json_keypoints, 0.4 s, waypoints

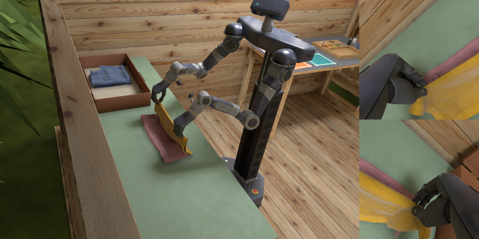R 559 -229 146, 0 -1 -100, 99 -10 0, 2, tips 16 41 123, 22 58 125, 5 58 125, -12 52 122, -28 54 109. L 591 94 146, 0 0 -100, -99 10 0, 0, tips 15 -40 125, 21 -55 127, 1 -52 125, -13 -47 122, -28 -49 109. Base. Camera 1305 1208 1165, -44 -69 -58, -87 48 9
{"right": {"points": [559.3, -228.4, 266.2, 548.1, -228.0, 146.2, 569.6, -230.2, 146.1], "thumb": [15.7, 41.2, 123.1], "index": [22.0, 57.6, 125.5], "middle": [4.6, 58.0, 124.7], "ring": [-12.5, 51.8, 121.7], "little": [-27.8, 53.8, 109.2]}, "left": {"points": [591.0, 93.9, 265.9, 580.6, 95.3, 146.0, 600.5, 93.2, 145.9], "thumb": [15.2, -39.7, 125.3], "index": [21.2, -55.3, 127.0], "middle": [1.1, -52.0, 125.4], "ring": [-12.6, -47.5, 122.1], "little": [-27.9, -49.2, 109.4]}, "base": [0.0, 0.0, 0.000]}

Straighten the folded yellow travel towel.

{"right": {"points": [555.5, -229.6, 288.2, 546.1, -229.0, 168.2, 566.4, -230.5, 168.3], "thumb": [21.6, 81.6, 97.2], "index": [19.1, 32.5, 113.3], "middle": [5.0, 45.5, 119.0], "ring": [-12.4, 52.2, 121.6], "little": [-27.6, 54.6, 109.1]}, "left": {"points": [585.5, 95.0, 300.2, 576.1, 95.9, 180.1, 596.0, 94.2, 180.2], "thumb": [22.1, -87.4, 95.0], "index": [18.3, -24.3, 111.2], "middle": [5.0, -39.0, 118.1], "ring": [-12.6, -47.4, 122.0], "little": [-27.8, -49.4, 109.4]}, "base": [0.1, 0.0, 0.000]}
